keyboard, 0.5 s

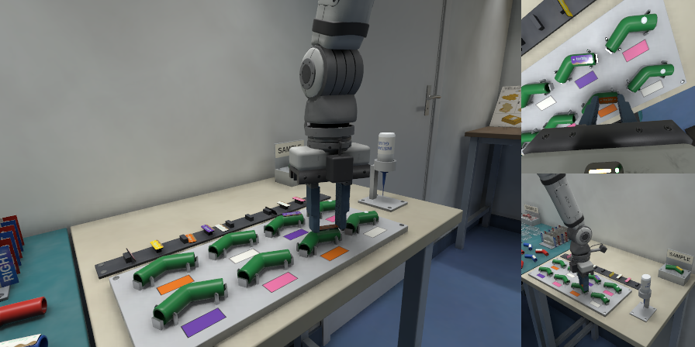R 98 190 416, 0 100 0, 98 0 21, 34. Camera 235, -1 25 97, 100 4 0

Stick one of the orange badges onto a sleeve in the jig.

> f2 z10
